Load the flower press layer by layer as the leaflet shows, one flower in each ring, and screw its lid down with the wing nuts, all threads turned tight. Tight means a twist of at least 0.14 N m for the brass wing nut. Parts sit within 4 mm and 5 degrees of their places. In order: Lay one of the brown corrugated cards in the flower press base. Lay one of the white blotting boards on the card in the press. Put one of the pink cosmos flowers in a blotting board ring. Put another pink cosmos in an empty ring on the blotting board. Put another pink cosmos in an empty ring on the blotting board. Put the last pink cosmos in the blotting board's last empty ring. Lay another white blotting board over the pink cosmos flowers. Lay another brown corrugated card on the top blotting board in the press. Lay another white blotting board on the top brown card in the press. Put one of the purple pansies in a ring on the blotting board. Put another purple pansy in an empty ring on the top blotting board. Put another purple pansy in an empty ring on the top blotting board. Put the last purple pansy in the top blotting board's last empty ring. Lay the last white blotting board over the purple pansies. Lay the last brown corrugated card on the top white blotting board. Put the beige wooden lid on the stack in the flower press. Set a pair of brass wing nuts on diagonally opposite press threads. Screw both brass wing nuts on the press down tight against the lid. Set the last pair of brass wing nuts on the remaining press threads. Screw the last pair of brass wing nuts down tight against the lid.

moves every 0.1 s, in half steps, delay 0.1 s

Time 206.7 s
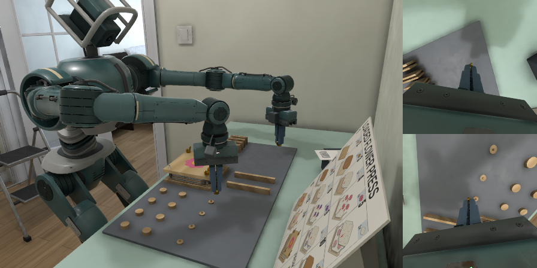C519 R505605432500600499400500495003e437536402 L566603512501600500554500416003e513552564

R434472566502528501500 L418472453499472502500
R435480568499526502500 L418476453499474502500
R434488570499526502500e497476503 L417482450499474502500
R432492569502528501500e497478503 L415488450500472500500
R433496568502528501500e503482508 L415492450500472500500
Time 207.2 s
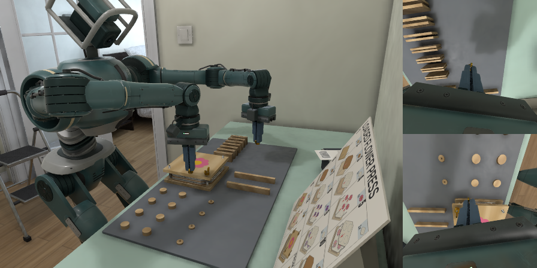C519 R487598450500600499402500520003e432529400 L544596499500600500573500432003e513550567

R436500566502526501500e507486509 L417496450499474502500
R450506553500520500500 L416498452499474502500
R465512537500514500500 L418500453500474500500
R482510518 L435506462500478500500
L457510473499486502500
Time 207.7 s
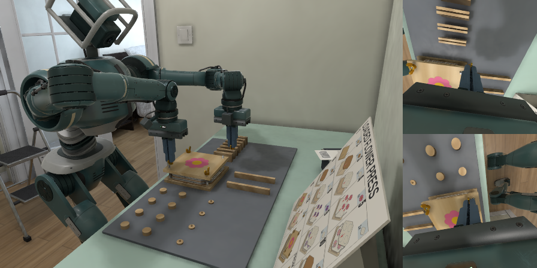C519 R471598466500600500408500540003e434526403 L520595486500600500588500452003e513551559

R500500500 L478508486499494502500
hold
hold
hold
R502502501500502500500 L502504501498500499500
R502506501 L500510500
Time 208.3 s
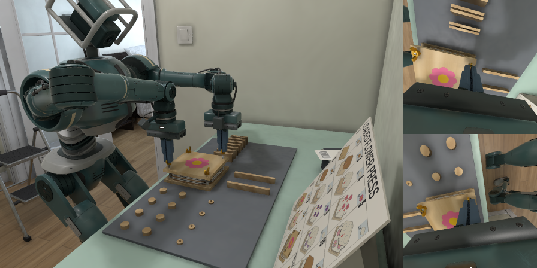C519 R471599466500600500409500541003e434526403 L514597482499600500591501458003e512552556

R500508500502502501500 L499512502
R500508500 L500510500
R500508500500500500500 L500508500
R500510500 L500510500
hold
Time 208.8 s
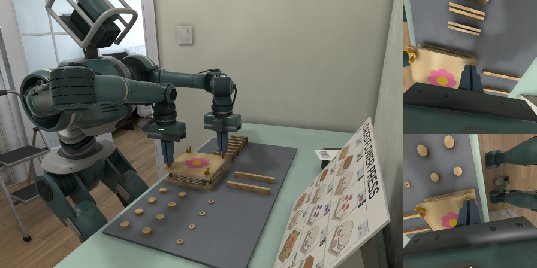C519 R471601467499600501409499542003e435527403 L514598482500600499591500458003e512554557

hold
L501508498
L503504499
hold
L502504501
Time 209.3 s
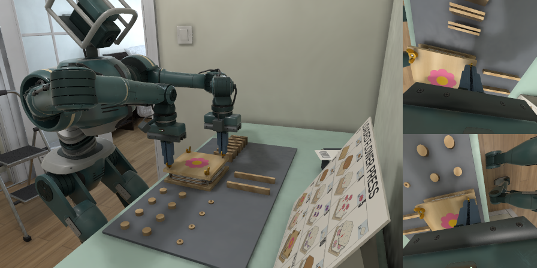C519 R471601466499600500409499542003e435527403 L514598482500600499591500458003e512554557

L501504503
L498504504
hold
L497504501
L498504499
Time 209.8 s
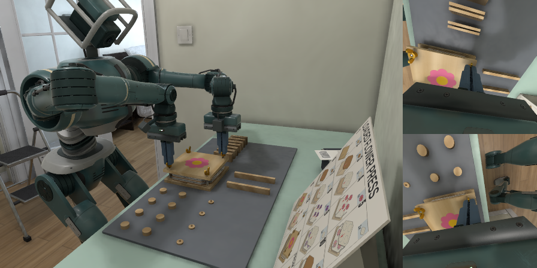C519 R471601466499600500409499542003e435527403 L514599482500600498591499458003e512554557

hold
L501502498
hold
L503502499
L504500502
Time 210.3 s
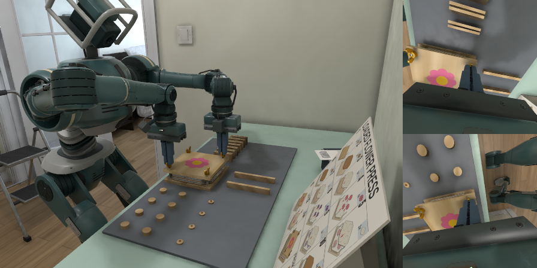C519 R471601466499600500409499542003e435527403 L514599482500600499591500458003e512554557

L501500503
hold
L499504502
L500506500
hold
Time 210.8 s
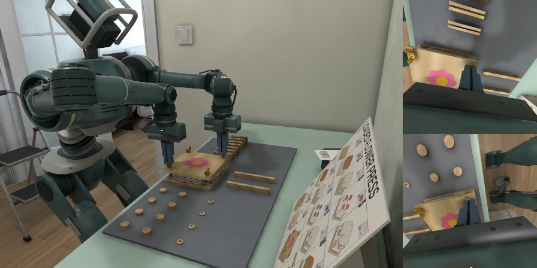C519 R471601466499600500409499542003e435527403 L514599482500600499591500458003e512554557

hold
R500504500500546500500 L500502500500546500500
R500504500500592500500 L502502501500592500500e501490503
R500504500500610500500 L503504499500610500500
R502504501500610500500e501486507 L503504499500608500500
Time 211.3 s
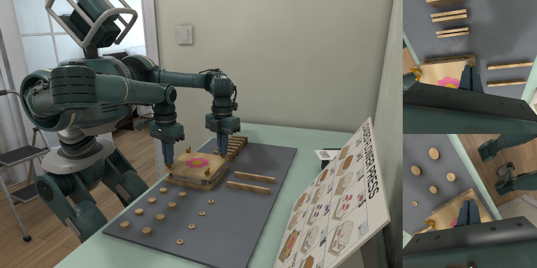C519 R471601467499600500435499576003e435527403 L514599482499600499564500423003e512553557

R502504501500602500500 L503504499498600499500
R502504501500590500500 L503504499498588499500
R502504501500564500500 L503504497500562500500
R500504500500536500511 L503504497500534500511
R501504498500516500500 L503504497498516499500
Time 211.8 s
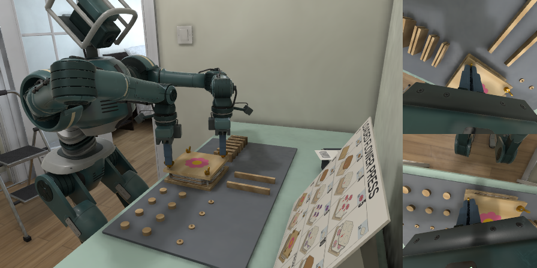C519 R471601467499600500507500600003e435524404 L514600482499600500492500400003e512553557

hold
hold
R502500501500492500525 L500502500500490500525
R502500501500454500500e502500501 L500502500500452500500
R500500500500412500500 L500500500500412500500
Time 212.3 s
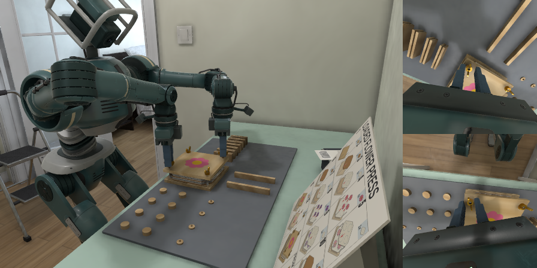C519 R471602466499600500504500600027e435524404 L515600482499600499495499400027e512553557

R498498499500394500500 L498498499500394500500e500498500
R500498500500390500500 L498498499500390500500
R500500500500390500500 L500498500500390500500
R500500500500390500500e499506497 L500500500500390500500
R500500500500390500500 L500500500500390500500e500500500
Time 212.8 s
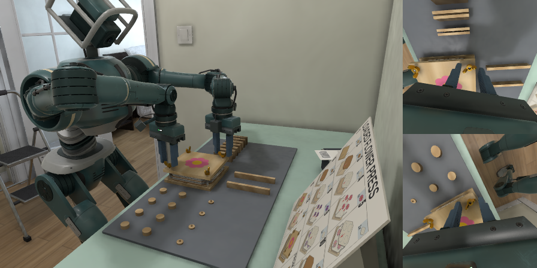C519 R471601466499600500418499558039e435527403 L514600482500600499582500442039e512554557

R500500500500390500500 L498500499499390502500
R500500500500390500500 L500500500499390502500
R500500500499390502500 L500500500502390501500
R500500500499390502500 L500498500502390501500e500498496
R500500500502396501500 L498500499500396500500
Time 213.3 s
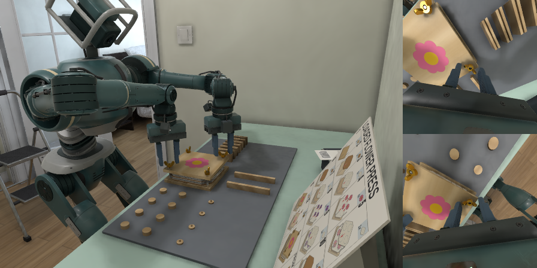C519 R471601467499600500409499458039e435530402 L514600482500600500591500541039e512555556

R500498500500436500500 L500500500500436500500
R500500500500478500500 L499500502500478500500
hold
R500500500500500500487 L500500500500500500487
hold
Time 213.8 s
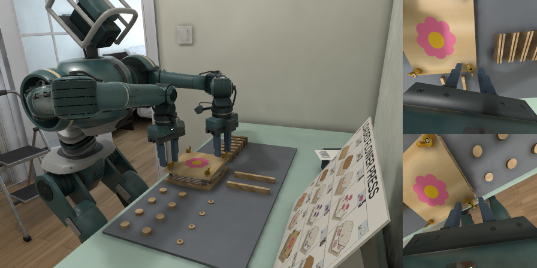C519 R471601467499600501432500427039e435531402 L514599482500600500568500573039e512555556

hold
hold
R500500500500508500474 L500500500500508500474
R500500500500548500500e499490502 L500500500500546500500
R500500500500588500500 L498500499500588500500
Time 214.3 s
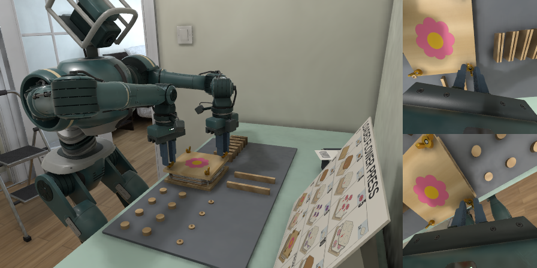C519 R471601467499600500427500432014e435531402 L514599482500600500573500568013e512555556

R500500500500606500500 L498500499500608500500
R500500500500610500500e500488504 L498500499500612500500
R500500500500610500500 L498500499500612500500
R500500500500612500500 L498500499499612502500
R500500500500612500500 L498500499499610502500e501492503
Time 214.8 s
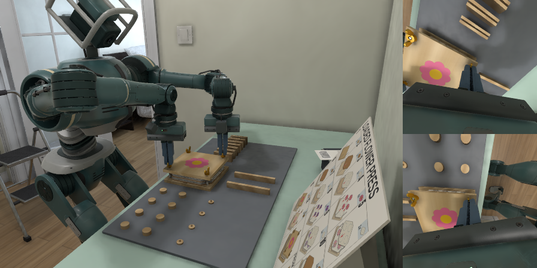C519 R471601467499600501403499524003e435528402 L514599482500600500597500475003e512554556

R500500500498610499500e500484504 L498500499500610500500
R500500500498610499500 L499500497498610499500
R500500500498610499500 L499500497498610499500
R502500501500600500500e501488507 L500500500500602500500
R502500501500588500500 L500500500500588500500
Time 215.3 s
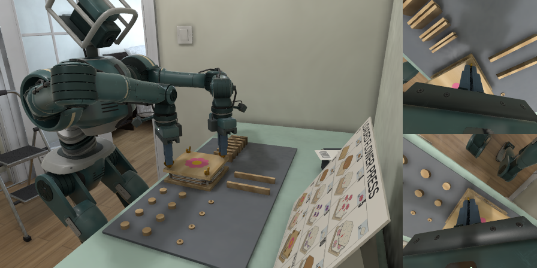C519 R471601467499600500471499596003e435525403 L514600482500600500528500404003e512553557

R502500501500562500500 L499500497500560500500
R500500500500534500500 L499500497500534500500
R500500500500514500500 L499500497497516501500
hold
hold
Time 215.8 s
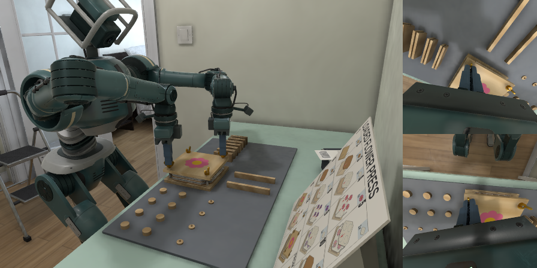C519 R471601467499600501511500599003e435524404 L514600482499600499488499401003e512552557

R502500501500500500511 L500500500500500500511
hold
hold
hold
R498500499500492500525 L500500500500490500525
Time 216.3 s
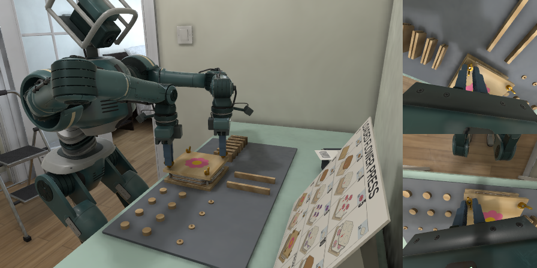C519 R471601467499600501511500599014e435524404 L514600482500600499488499401014e512552557

R498500499500454500500 L500500500500452500500
R500500500500412500500e499506497 L500500500500412500500e497498501
R500500500500394500500 L500500500500394500500
R501500498500390500500 L500500500500390500500
R501500498500390500500 L500502500500390500500
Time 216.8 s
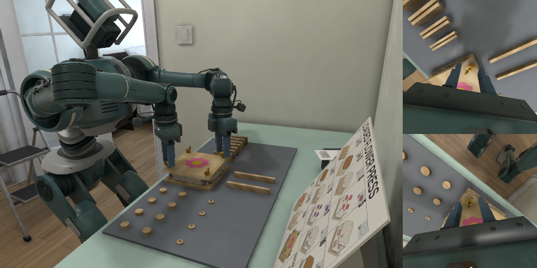C519 R471601467499600500449499586039e435525404 L514599482500600499551499414039e512553557

R500500500500390500500e500508496 L500500500500390500500e501502498
R499500502500390500500 L500500500499390502500
R500500500500390500500 L500500500499390502500
R500502500502390501500e500510496 L500500500502390501500e501504498
R500502500500390500500 L500500500502390501500
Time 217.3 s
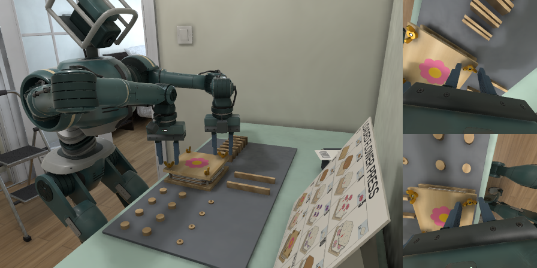C519 R471601467499600500400499499039e435529402 L514600482500600499600500501039e512554557

R501500498500390500500 L500500500500390500500
R500500500500396500500 L500502500500396500500e500502500
R500500500500436500500 L500500500500436500500
L500498500500478500500
hold
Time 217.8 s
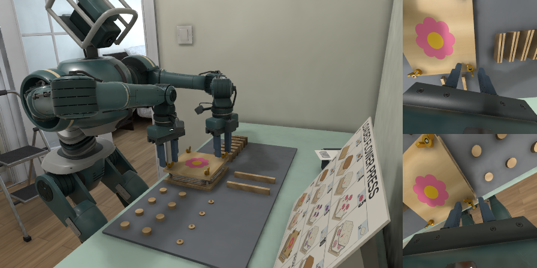C519 R471601467500600501432500427039e435531402 L514600482500600500568500573039e512555556

R500500500500500500487 L500500500500500500487
hold
hold
hold
R500500500500508500474 L500500500500508500474
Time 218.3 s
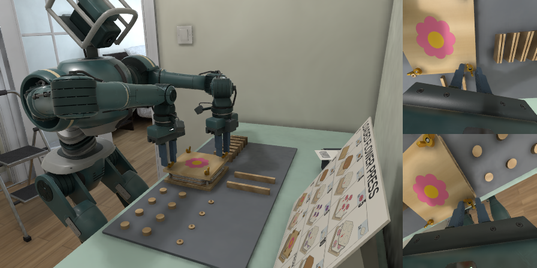C519 R471601467500600501432500427026e435531402 L514600482500600500568500573026e512555556

R500500500500546500500e499488502 L500500500500548500500
R500500500500588500500 L500500500500588500500
R500500500500608500500 L500500500500606500500
R500500500500610500500 L498500499500610500500
R500500500500610500500e500488504 L498500499500612500500
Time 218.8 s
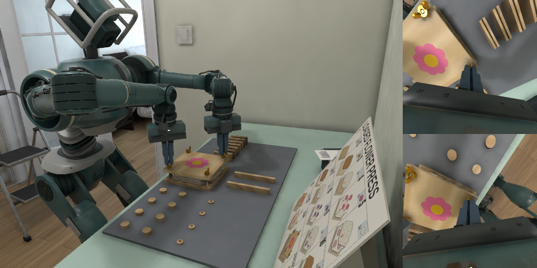C519 R471601467499600500401499483003e435529402 L514600482500600500599500517003e512554556

R500500500500610500500 L498500499500612500500
R502500501500610500500 L498500499500610500500
R502500501500610500500 L498500499500610500500e501490503
R502500501501612498500 L498500499500610500500
R502500501499610497500e501484507 L498500499500610500500
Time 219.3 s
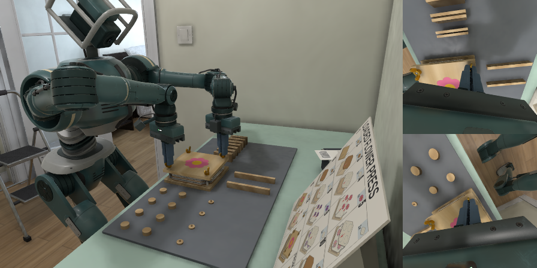C519 R471601467499600501436499577003e435527403 L514600482500600499564500423003e512553557

R502500501498600499500 L498500499500602500500
R502500501500586500500 L498500499500588500500
R502500501501562498500 L498500499500562500500
R502500501500534500511 L498500499500534500511
R502500501500514500500 L498500499500514500500
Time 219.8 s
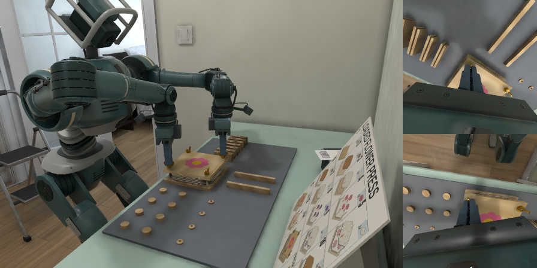C519 R471601467499600500508500600003e435524404 L514600482500600499492499400003e512552557

R500500500 L500500500500504500500
L500500500
R500500500500492500525 L500500500500492500525
R500500500500454500500e500500500 L500500500500454500500
R500500500500412500500 L500500500500412500500
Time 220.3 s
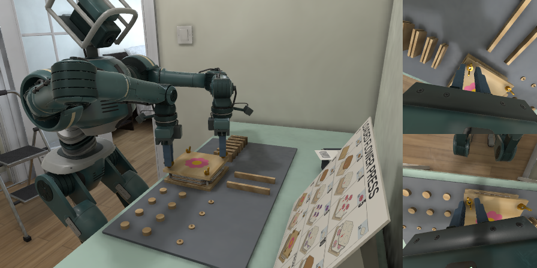C519 R471601467499600500505500600027e435524404 L514600482500600499495499400027e512552557

R500500500500392500500 L500500500500392500500e500500500
R500500500500390500500 L500500500500390500500
R500500500500390500500e500508496 L500500500500390500500
R500500500500390500500 L500502500499390502500
R500500500500390500500 L500500500500390500500
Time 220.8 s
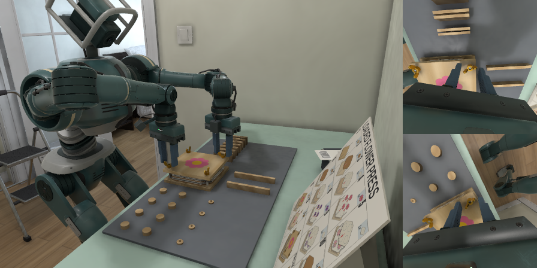C519 R471601467499600500418499557039e435527403 L514600482500600499581500442039e512553557

R498500499500390500500 L500500500500388500500e500502500
R500500500500390500500 L500500500500390500500
R500500500500390500500e500504500 L500500500500390500500
R501500498499390502500 L500500500499390502500
R500500500499398502500 L500500500499398502500e500502500
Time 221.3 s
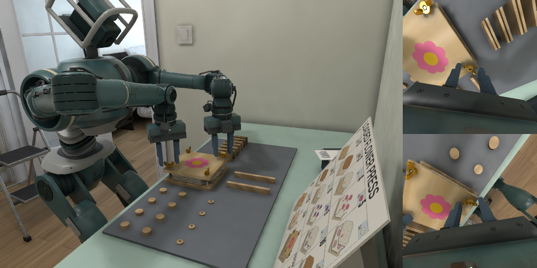C519 R471601467500600500409500458039e435530402 L514600482500600499591500541039e512555556

R500502500502436501500 L500500500500436500500
R500500500500476500500 L500500500500476500500
R500500500500496500500
R500500500500500500487 L500500500500500500487
L500500500
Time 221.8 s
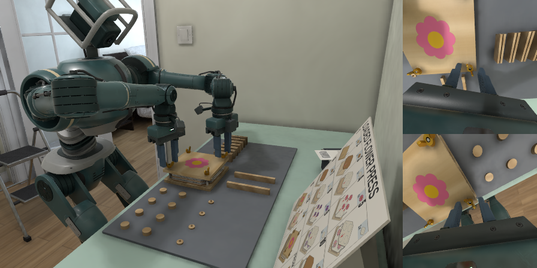C519 R471601467499600501432500426039e435531402 L514600482500600499568501573039e512555556

hold
hold
R500500500500508500474 L500500500500508500474
R500500500500548500500 L500500500500548500500
R500500500500588500500 L500500500500588500500
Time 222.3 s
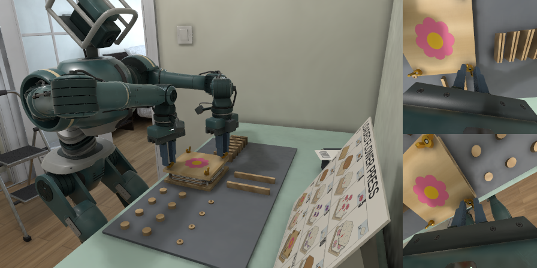C519 R471601467499600501427500432014e435531402 L514600482500600499573501568014e512555556

R500500500500606500500e500486504 L500500500500606500500
R502500501500610500500 L500500500500610500500
R502500501500612500500 L500500500500612500500
R502500501500612500500 L500500500500612500500
R502500501498610499500e500486504 L498500499500610500500e499490502
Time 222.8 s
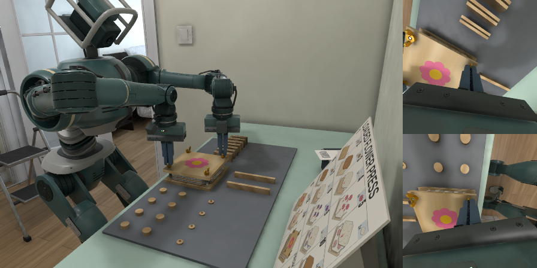C519 R471601466499600501403498525003e435529402 L514600482499600499597500475003e512554557

R502500501499610497500 L498500499500610500500
R502500501499610497500 L498500499498610499500
R502500501500608500500e500486504 L498500499498610499500
R502500501500602500500 L498500499500602500500
R502500501500588500500 L498500499500588500500
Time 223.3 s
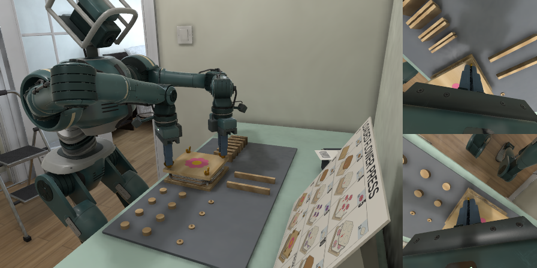C519 R471601467499600501471499596003e435525403 L514600482500600499528499404003e512553557

R502500501500560500500 L498500499500562500500
R502500501498534499500 L498500499500534500500
R502500501498516499500 L498500499500514500500
hold
hold
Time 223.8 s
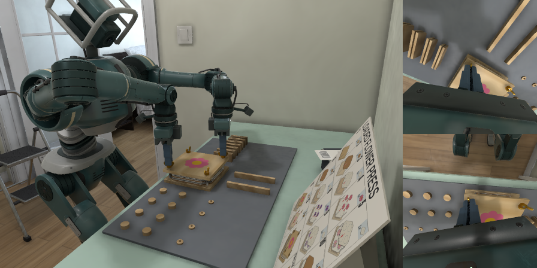C519 R471601467499600500512500599003e435524404 L514600482499600499488499401003e512553557

R502500501501498498511 L498500499500500500511
hold
hold
hold
R500500500500492500525 L500500500500492500525
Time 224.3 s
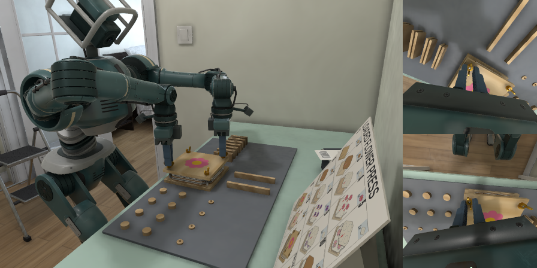C519 R471601467500600500511500599014e435524404 L514600482499600499488499401014e512553557

R500500500500454500500 L500500500500454500500
R500500500500412500500e499506497 L500500500500412500500e501498503
R500500500499394502500 L500500500500394500500
R500500500499390502500 L502500501500390500500
R500500500500390500500 L500500500500390500500
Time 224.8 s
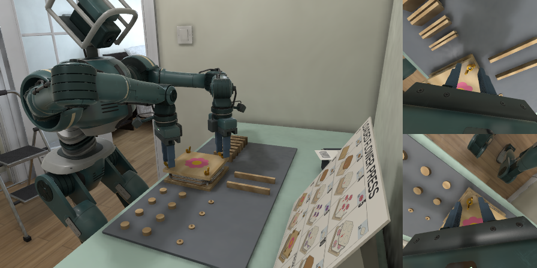C519 R471601467499600500449499586039e435526404 L514600482500600499551500414039e512553557

R501500498502390501500e498508495 L500500500500390500500e500500500
R500500500500388500500 L500500500500388500500
R500500500500388500500 L501500503500388500500
R500500500500390500500 L500502500499390502500
R500500500500392500500e499506497 L500500500499390502500e500502500
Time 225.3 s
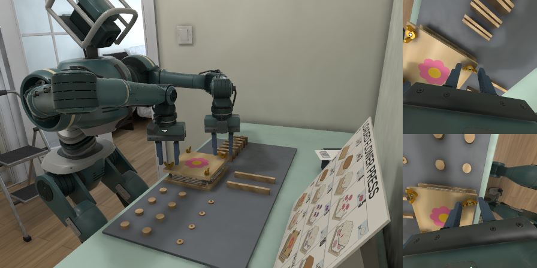C519 R471601467499600500400499498039e435529402 L514600482500600499600500501039e512554557

R498500499500392500500 L500500500500390500500
R500500500500396500500 L500500500500398500500
R500500500500436500500 L498500499500438500500
R500500500499478502500 L500500500502478501500
hold
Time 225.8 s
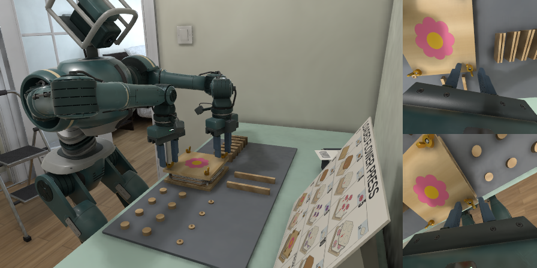C519 R471601467500600501432500427039e435531402 L514600482500600499569500573039e512556556

R500500500500500500487 L500500500500500500487
hold
R500500500
hold
hold
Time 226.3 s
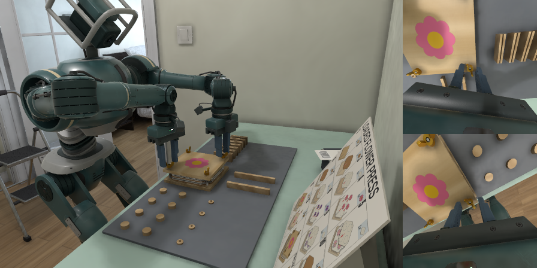C519 R471601467499600500432500426034e435531402 L514600482500600500568500573026e512556556

hold
R500500500500508500474 L500500500500508500474
R500500500500548500500 L500500500500546500500
R500500500500588500500e499488502 L500500500500588500500
R500500500500606500500 L500500500500608500500
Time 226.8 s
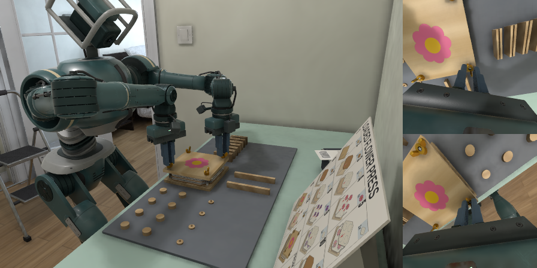C519 R471601467499600500416499445005e435531402 L514600482500600500584500555012e512555556

R502500501500610500500 L500500500500610500500
R502500501500612500500e500488504 L500500500500610500500e499490502
R502500501499612497500 L500500500500612500500
R502500501499610497500 L498500499500612500500
R502500501500610500500 L498500499500610500500
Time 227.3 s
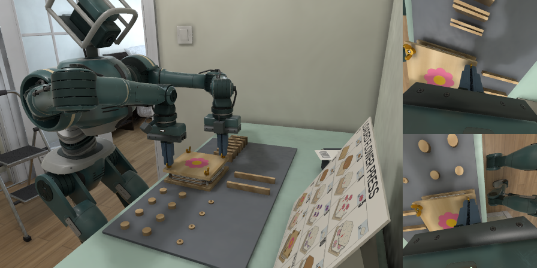C519 R471601467499600500411499545003e435528403 L514600482500600499589500455003e512554557

R502500501500610500500e500486504 L498500499500610500500
R502500501500608500500 L498500499500610500500
R502500501498600499500 L498500499500602500500
R502500501498588499500 L498500499500588500500e501490503
R502500501500562500500 L498500499500560500500
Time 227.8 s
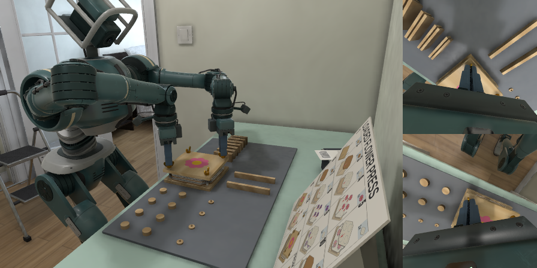C519 R471601467499600500488500599003e435525403 L514600482500600500512500401003e512553557

R502500501501534498511 L498500499500534500511
R502500501501514498500 L498500499500516500500
R502500501500504500500
hold
R500500500500492500525e501494503 L500500500500492500525
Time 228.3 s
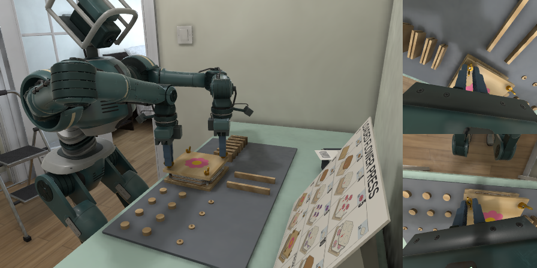C519 R471601467499600501512499599014e435525404 L514600482500600500488499401014e512552557

R498500499500454500500e500498500 L500500500500452500500
R500500500500412500500 L500500500500412500500
R500500500500394500500 L500502500500394500500
R500500500500390500500 L500500500500390500500
R500500500500390500500e499506497 L500498500500390500500
